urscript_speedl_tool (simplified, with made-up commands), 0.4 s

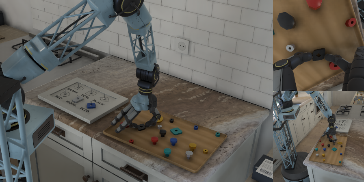R 45 985 1498, -7 100 -3, -95 -8 -31, 37, tips 0 -31 158, 30 122 160, 0 29 160, -30 124 157. Camera 1913, 1 47 88, 100 -2 0

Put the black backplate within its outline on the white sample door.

speedl(in_tool([-0.001, -0.002, 0.009, 0.00, 0.00, 0.00]), a=5)
rq_move(194)
set_thumb([0.000, 0.000, 0.000])
set_index([0.000, 0.000, 0.000])
set_middle([0.000, 0.000, 0.000])
set_ring([0.000, 0.000, 0.000])
